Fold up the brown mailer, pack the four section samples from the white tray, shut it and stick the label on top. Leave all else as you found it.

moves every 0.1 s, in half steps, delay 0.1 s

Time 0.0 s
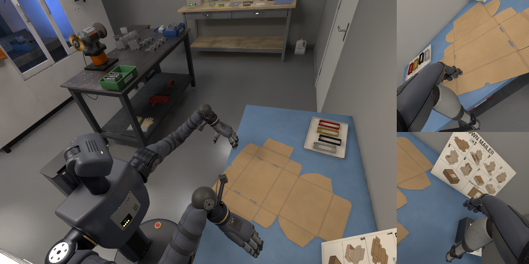C542 R512685321500600500590500457096t515488623i521606624m504606625r487607622l472604602e443677280 L510709450500600500410500543096t515512623i521394624m504394625r487393622l472396602e440720482

hold
R500494500 L500494500
R500480500e500480500 L500480500e500480500
R500464500e500464500 L500464500e499464499
R497456500e500456500 L499456499e499456499
R497458500e499458499 L499458499e499458499
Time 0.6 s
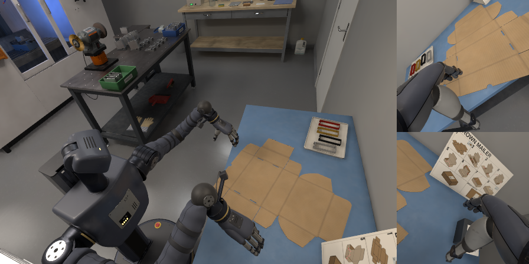C542 R512678321500600500590500457096t515488623i521606624m504606625r487607622l472604602e443671280 L510702450500600500410500543096t515512623i521394624m504394625r487393622l472396602e440713482

R500466500e499466499 L500466500e497466500
R501484499 L500484500
hold
hold
hold
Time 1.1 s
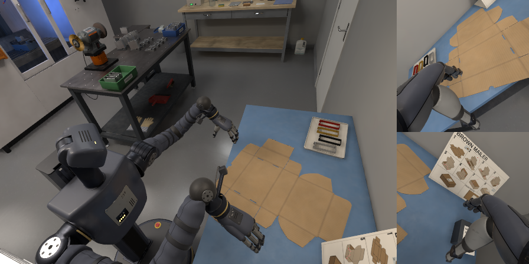C542 R512674321500600500590500457096t515488623i521606624m504606625r487607622l472604602e443666280 L510698450500600500410500543096t515512623i521394624m504394625r487393622l472396602e440709482

hold
B500500501
B500500504
B500500510
B500500517
B500500524
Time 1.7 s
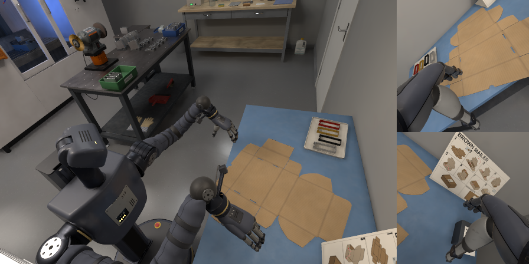C542 R513674323500600500591500459096t515488623i521606624m504606625r487607622l472604602e445666282 L508698453500600500409500541096t515512623i521394624m504394625r487393622l472396602e437708483

R500498503 L497500503 B500500530
R500500503 B500500535
B500500540
R499500501 B500500545
B500500550
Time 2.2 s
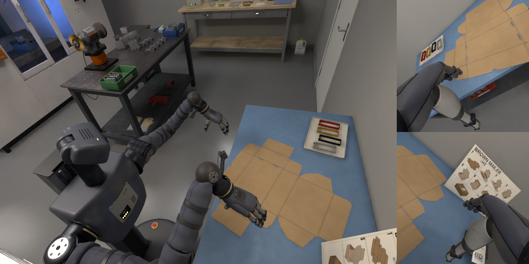C542 R518674342500600500596500471096t515488623i521606624m504606625r487607622l472604602e456666293 L496698470500600500404500529096t515512623i521394624m504394625r487393622l472396602e420709491

L499498501 B500500555
B500500560
B500500564
B500500568
R499498501 B500500572
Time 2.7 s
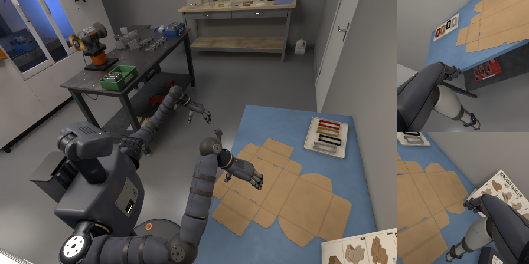C542 R520674375500600500600500493096t515488623i521606624m504606625r487607622l472604602e472666314 L470698495500600500400500507096t515512623i521394624m504394625r487393622l472396602e390709498

B500500575
L499500501 B500500577
B500500579
L499500499 B500500581
R500500500 B500500583
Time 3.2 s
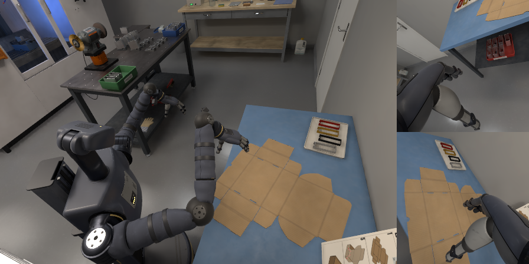C542 R512673417500600500598500522096t515488623i521606624m504606625r487607622l472604602e483666346 L429698517500600500403500478096t515512623i521394624m504394625r487393622l472396602e351709497

B500500584
B500500585
B500500585
B500500585
B500500584
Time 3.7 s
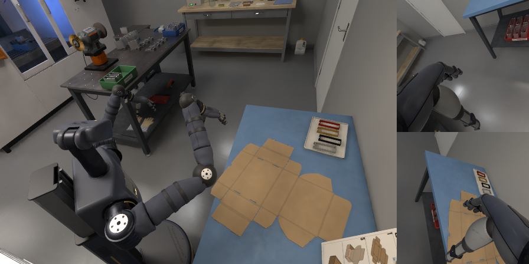C542 R489674459500600500585500552096t515488623i521606624m504606625r487607622l472604602e484666382 L379698527500600500415500448096t515512623i521394624m504394625r487393622l472396602e311709483

B500500582
B500500580
B500500578
B500500576
B500500573
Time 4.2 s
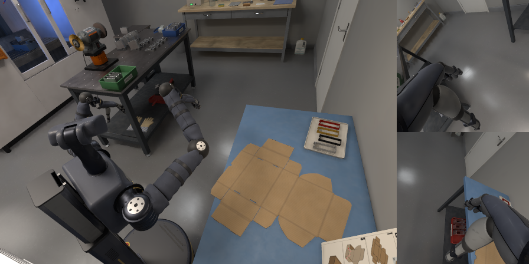C542 R456674489500600500566500576096t515488623i521606624m504606625r487607622l472604602e475666414 L330698520500600500435500424096t515512623i521394624m504394625r487393622l472396602e280709459

B500500570
B500500566
R501500499 B500500561
B500500556
R503500497 B500500552
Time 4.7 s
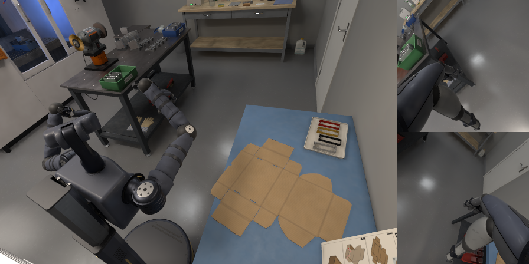C542 R426674505500600500546500589096t515488623i521606624m504606625r487607622l472604602e464666434 L296698506500600500454500411096t515512623i521394624m504394625r487393622l472396602e263709438

B500500548
L503498500 B500500542
B500500536
R503500500 B500500531
L501500501 B500500525
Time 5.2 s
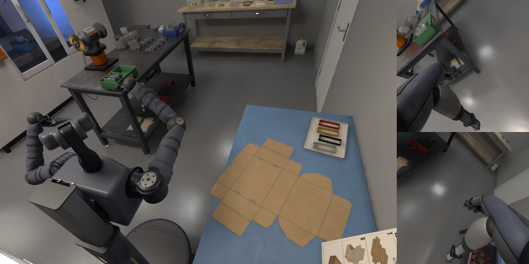C542 R401674511500600500530500595096t515488623i521606624m504606625r487607622l472604602e451666448 L274698491500600500470500405096t515512623i521394624m504394625r487393622l472396602e253709418

B500500519
B500500513
R503500500 L503500500 B500500507
B502500501
B508500499
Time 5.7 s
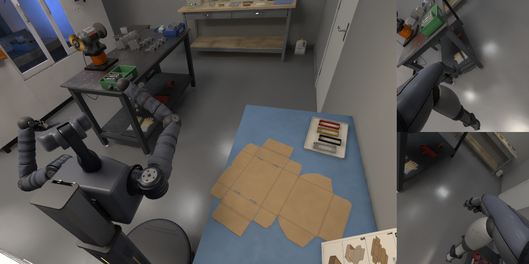C542 R392674513500600500524500597096t515488623i521606624m504606625r487607622l472604602e446666453 L266698484500600500476500403096t515512623i521394624m504394625r487393622l472396602e250709410

B517500499
B527500500
B535500500
B543500500
B549500500
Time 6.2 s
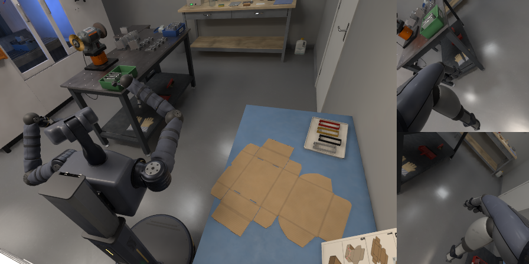C542 R396674526500600500524500597096t515488623i521606624m504606625r487607622l472604602e450666469 L269698497500600500476500403096t515512623i521394624m504394625r487393622l472396602e254709425

B555500500
B561500500
B565500500
B567500500
B568500500
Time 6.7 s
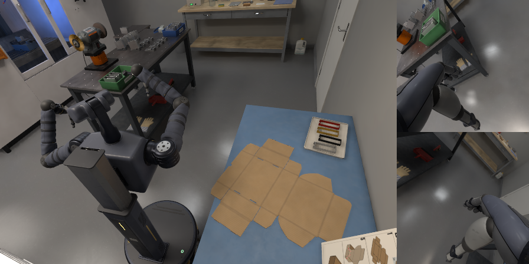C542 R403674558500600500524500597096t515488623i521606624m504606625r487607622l472604602e458666501 L277698529500600500476500403096t515512623i521394624m504394625r487393622l472396602e262709458

B569500500
B568500500
B565500500
B562500500
L500498497 B557500500
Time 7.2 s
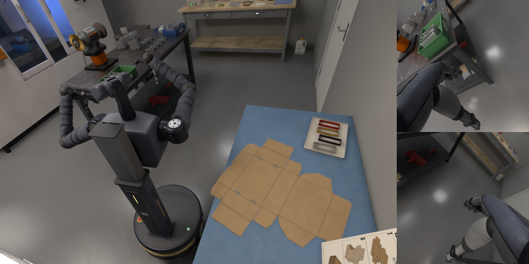C542 R411674590500600500524500597096t515488623i521606624m504606625r487607622l472604602e465666530 L285698562500600500476500403096t515512623i521394624m504394625r487393622l472396602e269709487

B551500500
B544500500
B537500500
B529500500
B521500500
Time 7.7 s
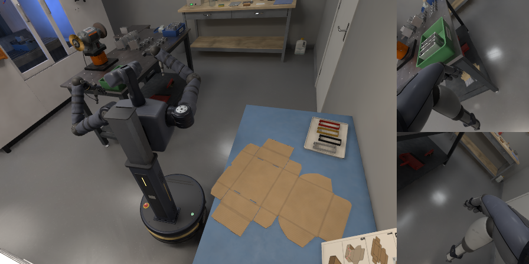C542 R418674618500600500524500597096t515488623i521606624m504606625r487607622l472604602e472666559 L292698589500600500476500403096t515512623i521394624m504394625r487393622l472396602e276708516

B511500500
hold
B500500495
B500500489
B500500481
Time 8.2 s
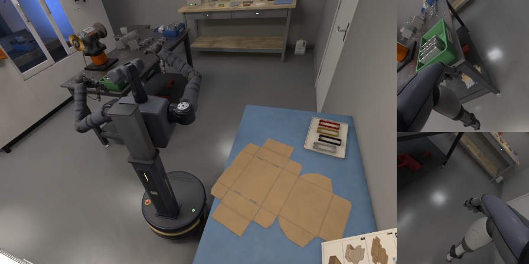C542 R420673621500600500525500597096t515488623i521606624m504606625r487607622l472604602e474666561 L294698593500600500475500403096t515512623i521394624m504394625r487393622l472396602e277708520

B500500475
R503500500 B500500469
R503498497 L503498500 B499500463
B499500457
B500500452
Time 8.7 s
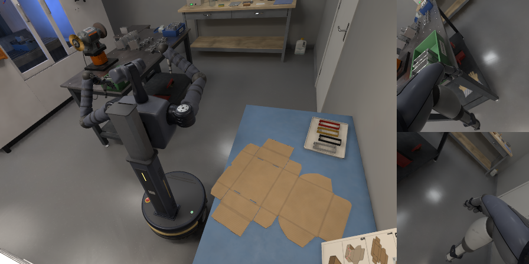C542 R437673618500600500536500593096t515488623i521606624m504606625r487607622l472604602e484666551 L308698605500600500464500407096t515512623i521394624m504394625r487393622l472396602e283708536

R503500500 B500500447
B500500442
B500500437
L501498499 B500500433
R503500500 B500500430
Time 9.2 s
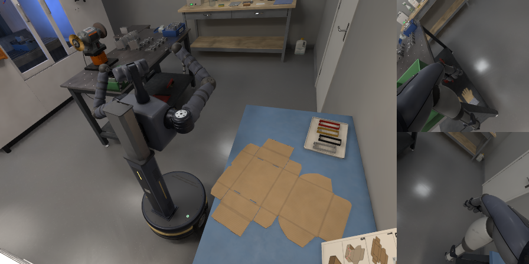C542 R467673607500600500555500583096t515488623i521606624m504606625r487607622l472604602e499666530 L338698622500600500445500416096t515512623i521394624m504394625r487393622l472396602e300708561

L503500500 B500500427
R501500499 B500500423
B500500421
B500500419
B500500417
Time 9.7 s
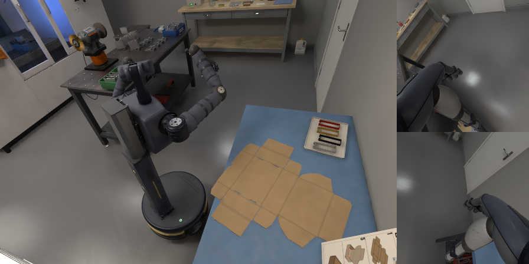C542 R502674582500600500577500564096t515488623i521606624m504606625r487607622l472604602e510666499 L383698634500600500423500436096t515512623i521394624m504394625r487393622l472396602e329708587

B500500416
B500500416
B500500416
B500500416
B500500417
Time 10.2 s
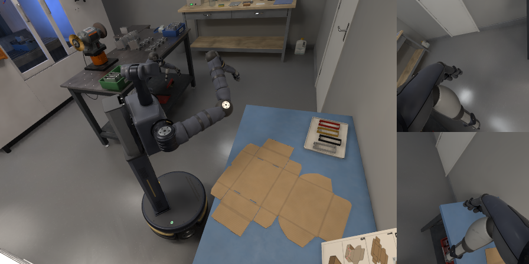C542 R528674549500600500592500540096t515488623i521606624m504606625r487607622l472604602e512666470 L429698633500600500408500460096t515512623i521394624m504394625r487393622l472396602e359708601

B500500418
B500500421
B500500423
B500500426
B500500429
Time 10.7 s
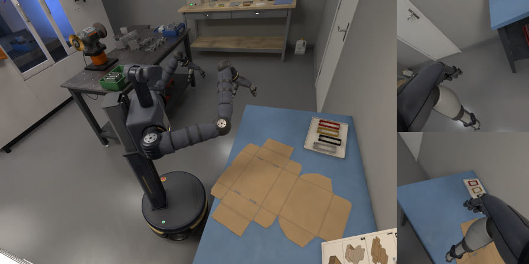C542 R544674503500600500600500507096t515488623i521606624m504606625r487607622l472604602e502666431 L479698615500600500400500493096t515512623i521394624m504394625r487393622l472396602e406708608

B500500434
B500500438
B500500442
L499500501 B500500447
B500500453
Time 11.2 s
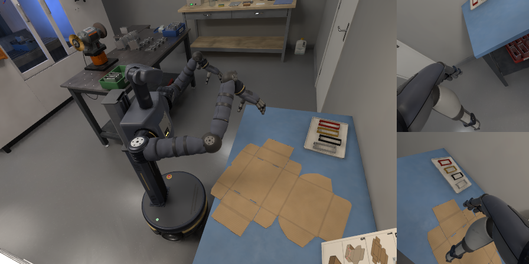C542 R547674468500600500599500483096t515488623i521606624m504606625r487607622l472604602e489666408 L510698592500600500401500517096t515512623i521394624m504394625r487393622l472396602e437708603

B500500458
L499500501 B500500463
R500500503 B500500469
B500500476
L499500501 B500500483
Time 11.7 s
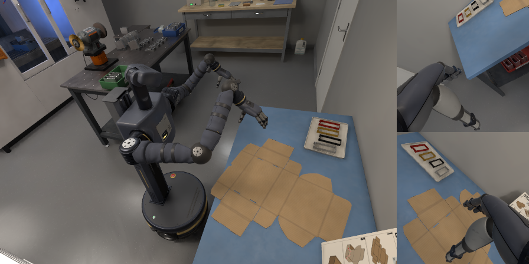C542 R544674448500600500595500470096t515488623i521606624m504606625r487607622l472604602e481666399 L524698576500600500405500530096t515512623i521394624m504394625r487393622l472396602e451708598

R500498503 L497500503 B500500489
B500500495
hold
hold
Lt502499500i500499499
Lt527482502i501494497m500494499r500498500
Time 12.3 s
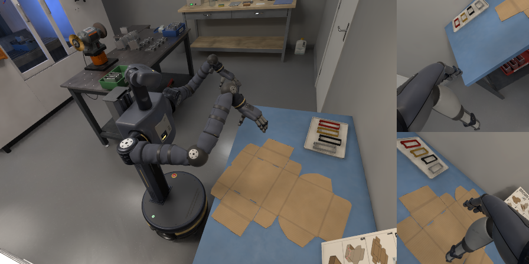C542 R543673443500600500594500466096t515488623i521606624m504606625r487607622l472604602e478666396 L527698572500600500406500534096t515512623i521394624m504394625r487393622l472396602e455708596

Lt554452492i503477488m500480496r499489496l498497498
Lt557424473i504470481m500466488r497476488l495493495
Lt526411455i504473480m500466484r496471483l491486489
Lt489427458m500478486r497480487l490484485
Lm501490491r498490492l493488488
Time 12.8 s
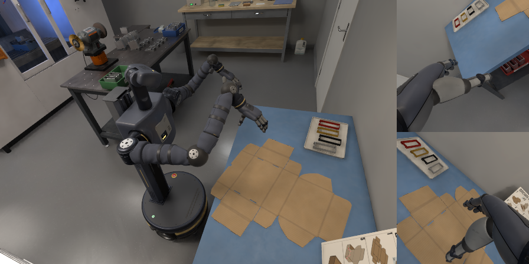C542 R543673444500600500594500466096t515488623i521606624m504606625r487607622l472604602e478666396 L527698572500600500406500534051t579425591i525363604m504356612r484366608l466387596e455709596

Lt482483491i501497496m501493493r499493493l497495494
Lt491495498i501497496m500495494r499494493l499497496
Rt502501500i500502499 Ll499496495
R500500497t527518502i501506497m500506499r500502499 Lt498499500
Rt554548492i503523487m500519496r499511496l498503498 Lt500499499m500499499r500499499
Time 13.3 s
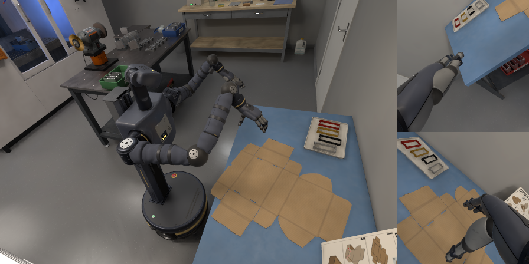C542 R543673444500600500594500466096t517489623i521605624m504606625r487607622l472604602e478666396 L527698572500600500406500534030t555397575i527357597m504347602r483356598l461380589e455709596

Rt557576473i505533478m500534487r497525488l495508495
Rt526589455i505533474m500534484r496529483l491514489
Rt489573458i503522480m501526482r497520487l490516486
Ri501509490r498510492l493510490
Ri501504495m500507493r499508492 Lt501501500
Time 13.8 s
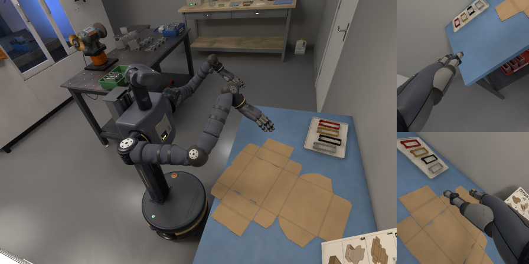C542 R543673443500600500594500466037t569594580i526642600m504649607r484638605l462619591e478666396 L527698572500600500406500534029t556396574i527357597m504347602r483355597l461379588e455709596

Rt492505498i500502497m500503497l499502497
R496508490i500501499l500500499 L505508483500506497500t500500501
R487528468500498500500t498501500e487508454 L518526445498524490500
R481548442l499503496e472506420 L528544405497540483500
R476562424500496500500t499501499e459506402 L534556379497552480500
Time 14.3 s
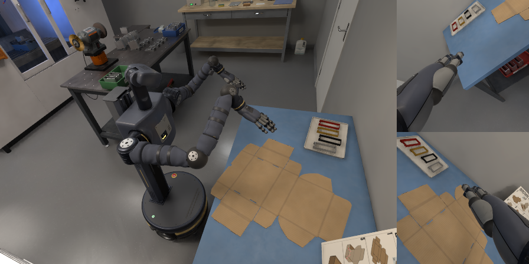C542 R542676441500600500594500467030t556603575i527644597m504653602r483644598l461618591e476667392 L529701567503600499409503541030t556396575i527357597m504347602r483355597l461379588e455710595

R473570415e449524397 L538564367497556477500
R469576411501496501500e446544406 L542564359495556476500
R469580411501494501500e439556413 L543560361494550477500t500500499e542508482
R471580410500494500500e432554420 L543546364494540483500e561500478
R471578410500496500500 L543534364497528489500e577498466
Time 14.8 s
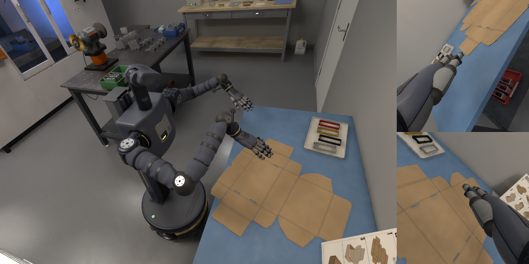C542 R533698416500600500596500471029t555604574i527643597m504653602r483645598l461620589e459679362 L542718527521597490444520581030t555396575i527357597m504347602r483355597l461379588e464713591

R471574416501496501500e430552440 L541524367499514496500e591510444
R472568420501496501500e430550451 L541518367500508503500e598528417
R475564423500496500500 L545514357503506506500e606534385
R476562427 L550510345506504508500e608526360
R478556437500498500500 L553504342507504513500
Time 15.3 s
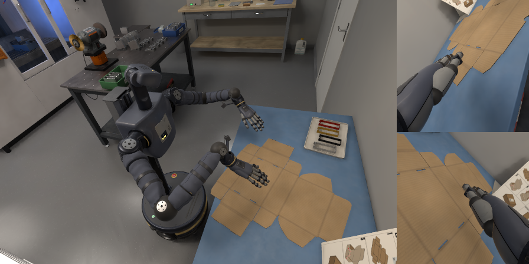C542 R526717393500600500597500475029t555604574i526643597m504653602r483645598l461620589e439690348 L553724490518598489454518587030t555396574i527357597m504347602r483355597l461379588e492719565

R481544448500498500500 L553500345509504514500l500501500
R490524470500498500500 L549500358509502514500
L546500372509502514500
L540498393509502511500l499496495
L531498416506500508500
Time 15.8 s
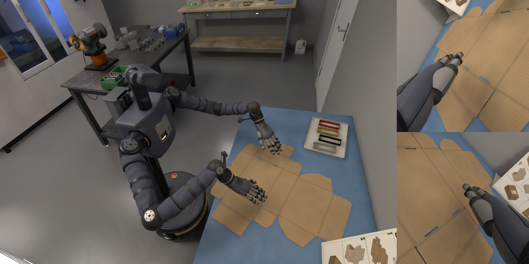C542 R522725384500600500597500477029t555604574i526643597m504653602r483645598l461620589e432692345 L566725451503600498456503590030t555396574i527357597m504347602r483355597l461382591e510710527

L519500452l499496495
L508500483500500500500
hold
hold
R500562503 L500560503
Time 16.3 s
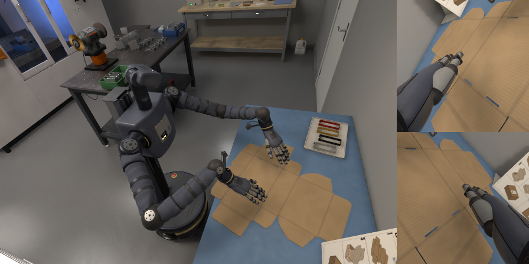C542 R523725384500600500597500476029t555604574i526643597m504653602r483645598l461620589e433692345 L569725443500600500456500590030t555396574i527357597m504347602r483355597l461380588e512707519

R499616504 L500614503
R494602503 L499602504
R494552503 L499554504
R492524503 L496526507
R492518503 L494518509
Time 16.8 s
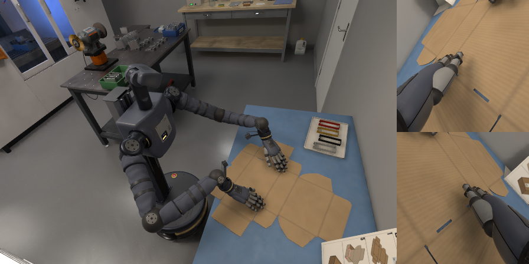C542 R522744385501600500597500476030t555604574i526643597m504655600r483645598l461620589e429701346 L569744444500600499456501590031t555396574i527357597m504344599r483355597l461380588e507716522

R497514500 L499516504
Ri500500499m500496505 Lm501504505
Ri500500499
Ri501500500m500495506 Lm501505506
R497508503i500500501m500494507r499499501 L497508506m501506507
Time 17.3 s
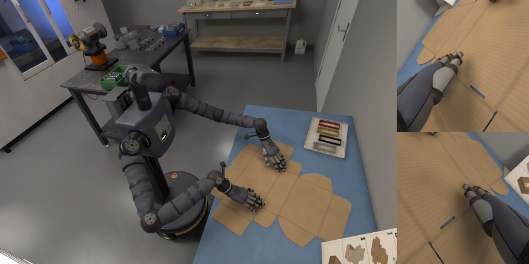C542 R521745385502600500597498477031t555604574i527644596m504657598r483645597l461620589e429701346 L569745444502600498456503590032t555396574i527356596m504343597r483354596l461380588e506717523

R490506513m500493508 L481508523r500502502
R482506527 L462508542i499501502m501506508
R474504539i500500499m501492509e506500503 L450506557m501507508
R471504544i500501499m502492509r501499501e506502503 L443504564m501508509
R471504544i500499500e509504506 L439504566i500503503m501509510r500501502
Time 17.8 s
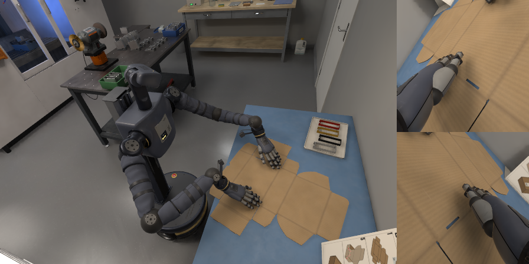C542 R517745391502600500597498476031t555604574i527644596m503656599r482645597l461620589e429702347 L561745453502600498456503590031t555396574i526356597m504344599r483355597l461379588e502722536

R469504546i500499501m503492509 L437506564i500501500
R468504547m503492509 L436506566i500502502m501508509r500499500
R468506550m503492509r500501499 L436508566i501499498m501508509
R468508553 L433508566r500499499
R470508551m503492508 L434508565m501509509r500498497
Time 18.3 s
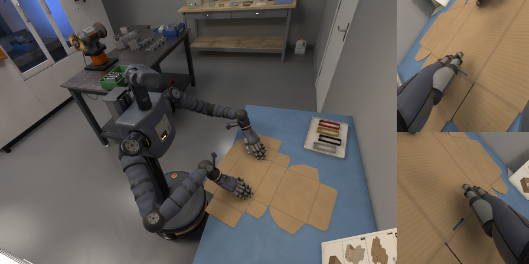C542 R509744403503600500597497476030t555604574i527643597m504654601r482645597l460620589e431705349 L544744470502600498455503589030t555396574i527358598m504346601r483355598l461379588e491726557

R472508543 L441508555m501508509r500498497
R478508534m503492508 L454508542506502506500m501509509
R486508520 L473508524r500499498
L490508510m502508508r500499498
Lm502509509
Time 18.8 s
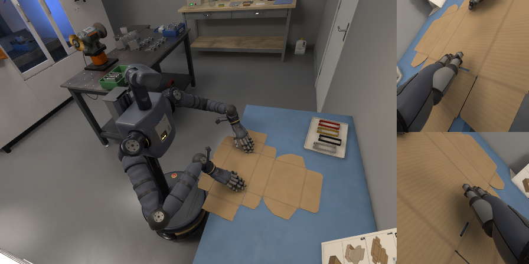C542 R504744412503600500597497476029t555604574i527643597m505653602r482645597l460620588e433707351 L532744481502600498456503590030t555396574i527357597m504346601r483356600l461379588e484724568

L499510504r500499499
R499508504 L496510504r499498497
R496508507 L489510509
R496508510m502492508 L480508514r499499497
R494508511 L473510519r500498497
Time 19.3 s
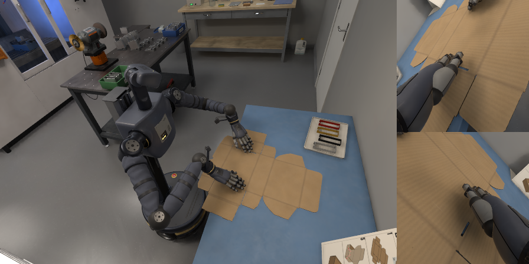C542 R504744412503600500597497476029t555604574i527643597m505653602r482645597l460620588e434707351 L531744482502600498456503590030t555396574i527357597m504346601r482357600l461379588e484724569

R493508513 L471510519m502509510
R492508514 L471510519
R492508514 L469508517m503510510
R493508513 L472508517m503509509r500498496l500501500
R493508510 L476510513
